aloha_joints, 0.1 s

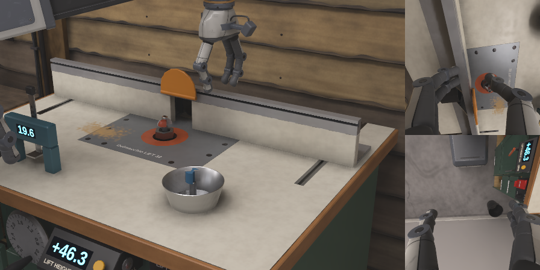R joints -24 115 100 0 -115 -66, 484 20 257, 0 0 -100, 0 100 0, 126, tips 0 -75 146, 12 74 147, -12 74 147. L joints 61 98 212 0 -98 19, 356 717 126, 0 0 -100, -18 -98 0, 45, tips 0 32 146, 12 -31 146, -12 -31 147. Torso joints 676. Camera 950 -250 504, -50 77 -40, 84 54 -1
[1.061, 1.707, 0.212, 0.001, -1.709, 0.330, 0.36, 0.000, 0.032, 0.146, 0.012, -0.031, 0.146, -0.012, -0.031, 0.147, -0.411, 2.000, 0.100, 0.000, -2.000, -1.160, 1.00, 0.000, -0.075, 0.146, 0.012, 0.074, 0.147, -0.012, 0.074, 0.147, 0.676]

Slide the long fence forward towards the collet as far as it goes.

[1.073, 1.693, 0.224, 0.000, -1.691, 0.466, 0.36, 0.000, 0.032, 0.145, 0.012, -0.031, 0.146, -0.012, -0.031, 0.146, -0.411, 2.000, 0.100, 0.000, -2.001, -1.160, 1.00, 0.000, -0.075, 0.146, 0.012, 0.074, 0.147, -0.012, 0.074, 0.147, 0.676]
